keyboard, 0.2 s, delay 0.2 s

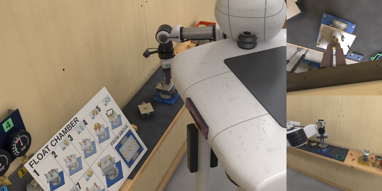R 19 909 1382, 0 100 0, -7 0 100, 8. Base. Camera 1004, -6 58 81, 100 10 0

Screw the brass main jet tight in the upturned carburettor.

> q7 z15
